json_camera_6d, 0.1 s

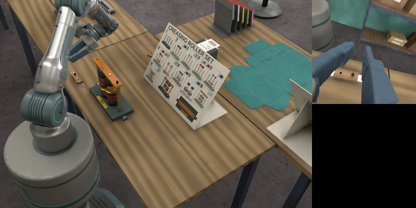R -418 -227 1597, -76 65 -6, -55 -59 59, 22. Base. Camera 1111, 0 -70 -71
{"arm": {"position": [-0.418, -0.227, 1.597], "rotation": [-0.351, -0.483, -0.803, -0.548, -0.590, 0.594], "gripper": 0.022}, "base": [0.000, 0.000, 0.000]}

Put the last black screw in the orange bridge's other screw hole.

{"arm": {"position": [-0.418, -0.190, 1.636], "rotation": [-0.354, -0.482, -0.802, -0.541, -0.594, 0.595], "gripper": 0.022}, "base": [0.000, 0.000, 0.000]}
